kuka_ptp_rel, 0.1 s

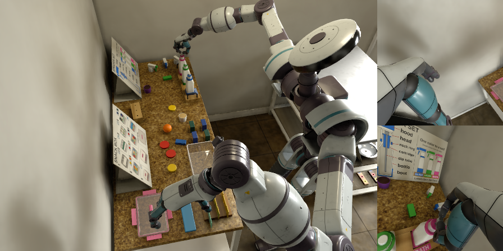R joints 73 105 -86 78 91 -32 21, 401 -968 197, 2 2 -100, 75 -66 0, 2, tips 25 41 133, 28 70 135, 9 56 79. L joints 97 60 -37 97 71 -105 25, 664 446 633, 0 0 -100, -100 0 0, 119, tips 21 14 152, 30 -130 154, 6 -130 154. Torso joints 539. Base. Camera 707 831 1398, -12 -67 -73, -98 21 -3

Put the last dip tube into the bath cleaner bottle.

R: PTP_REL {A1 -0.19, A2 -0.09, A3 -0.36, A4 -0.02, A5 0.04, A6 0.53, A7 0.13}
R: GRIP(0.5)
